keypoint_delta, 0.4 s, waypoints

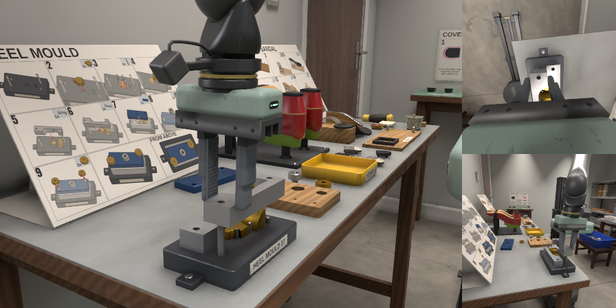R -7 163 468, -3 100 0, -83 -2 56, 36. Camera 1060, 0 24 97, 100 1 0

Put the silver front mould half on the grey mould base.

R501507500491499507508499496
